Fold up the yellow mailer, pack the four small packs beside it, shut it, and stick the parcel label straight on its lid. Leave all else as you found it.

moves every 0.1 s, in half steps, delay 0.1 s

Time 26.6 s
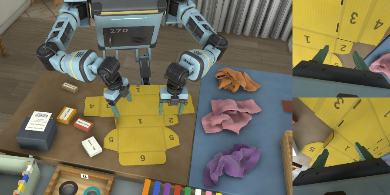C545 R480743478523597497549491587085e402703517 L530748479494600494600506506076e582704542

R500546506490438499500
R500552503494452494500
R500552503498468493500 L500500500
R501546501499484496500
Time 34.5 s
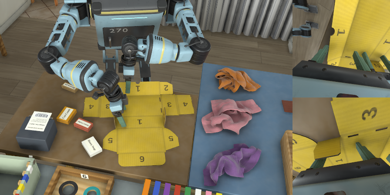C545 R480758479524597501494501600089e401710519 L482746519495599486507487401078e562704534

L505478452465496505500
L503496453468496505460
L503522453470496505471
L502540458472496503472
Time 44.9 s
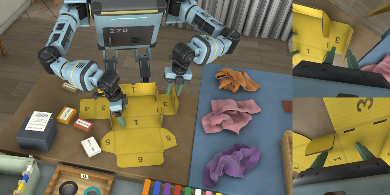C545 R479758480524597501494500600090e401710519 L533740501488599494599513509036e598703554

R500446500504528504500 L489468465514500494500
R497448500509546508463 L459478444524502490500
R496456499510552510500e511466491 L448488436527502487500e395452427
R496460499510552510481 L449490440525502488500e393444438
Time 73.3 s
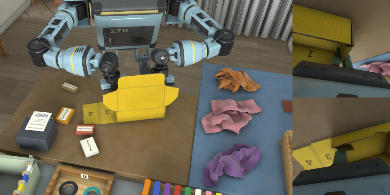C545 R474752499514599497598487517000e391700520 L522751495508588452599500516009e591701547

R503494506501500499500
R484478479
R468458458
R462440458
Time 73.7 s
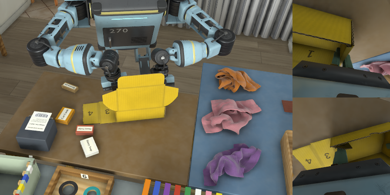C545 R473749498514599498598486517000e391700519 L522751495508588452599500516009e591701547

R461436468500500500518
R452450478499500501500
R436472486499500504540e459478516
R426492487500500506500
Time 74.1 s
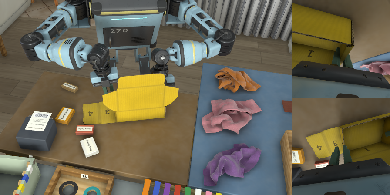C545 R463737492514599497598487517021e386694521 L522751495508588452599500516009e591701547

R428506486499500504522
R435522479499500504500
R440536473499500504510
R447548468499500504500
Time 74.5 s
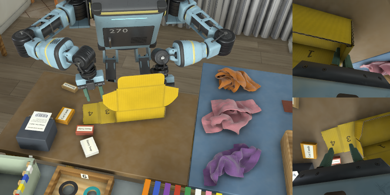C545 R447740488510599497598490517057e376693526 L522751495508587452599500516009e591701547

R454550467499500504500
R471532478
hold
hold
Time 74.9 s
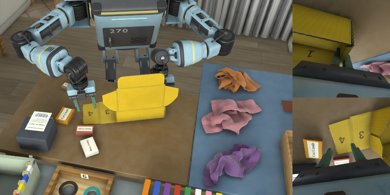C545 R439748482508600497598492517060e372697528 L522751495508588452599500516009e591701547

R501500501
R501506501
R500530503e499502501
R501552504e501516501
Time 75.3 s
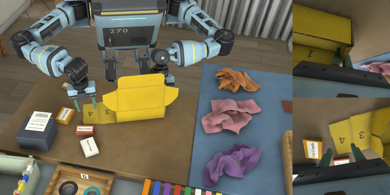C545 R440749482508600496598492517060e372697528 L522751495508588452599500516009e591701547

R501548504500502500500e501520501
R504536501
R513518501
R518506504
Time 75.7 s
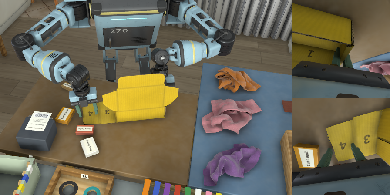C545 R440758483508600496598493516060e372700529 L522751495508588452599500516009e591701547

R516504504
R510500501
R509488503
R511472503
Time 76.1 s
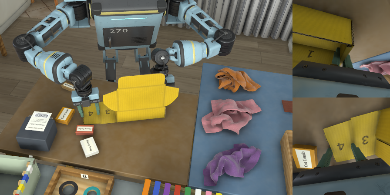C545 R442758483507600496598494516061e374701528 L523751495508588452599499516009e591701547

R516454504
R526446505501498496495
R540448508501498493500
R548456508501500490480
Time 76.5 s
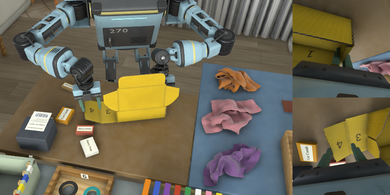C545 R445748484508600497598493517061e375698526 L523751495509588452599499516009e591701547

R555468509503500489500
R554482510501500490475e524492487
R543498508501500493500
R521504504
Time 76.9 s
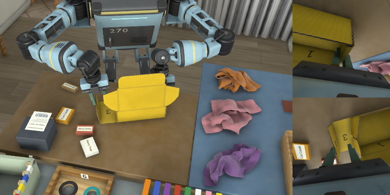C545 R455741486513599497598488517036e380695524 L523751495508588452599499516009e591701547

R489488497499500496500
R462470491494500494478 L496500499
R439466480487502490500
R426476473479504488478
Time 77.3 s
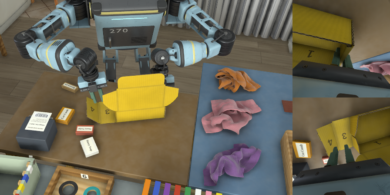C545 R451737484516599494597485517015e378694525 L522751494508587452599500516009e591701547

R425490472477506486500
R430502474479506488500
R439516477479506488500e439506555
R450524483481504490500e450506549
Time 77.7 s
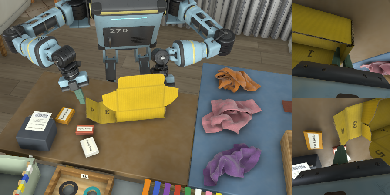C545 R435736478525594477596478516000e362695535 L522751495508587452599500516009e591701547

R470516491489502495500e476510527
R490506496e494506509
hold
hold
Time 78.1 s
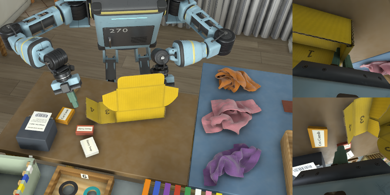C545 R430739477528591470596476517000e356696542 L522751494508587452599500516009e591700547

R503544503501500496500
R507584504503500489500
R518580504501502490500
R531552505500502494500
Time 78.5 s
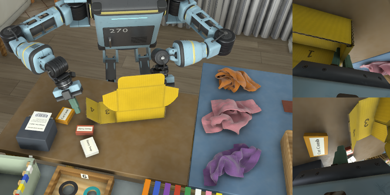C545 R431751477533590472594471516000e355700543 L522751495508588452599500516009e591701547

R544520509501500496500e517508483
R548492510501500496500
R543470508500500497500
R535458506501498499514
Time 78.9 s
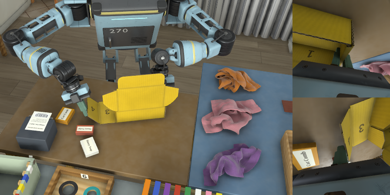C545 R441753479535589472593468515000e358703540 L522751495508587452599500516009e591701547

R531450505500500500500
R531452505500500503524
R531458505
R533464506500500500521
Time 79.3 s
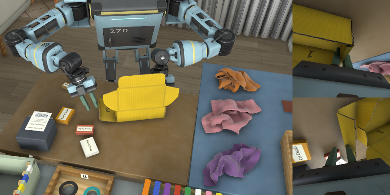C545 R448743480534590472594469516028e362701536 L522751495508587452599500516009e591701547

R531474505500500497500
R531484505501500493526
R531496505501500487500e508500494
R533506506503500483510
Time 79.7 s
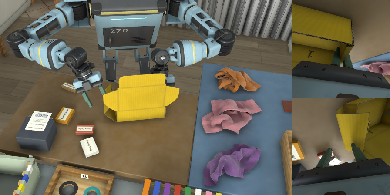C545 R455738481538588472593465515068e366699533 L522751495508587452599500516009e591701547

R538514506504500482500
R548518508503500483488
R554514508
R555508509500498503487
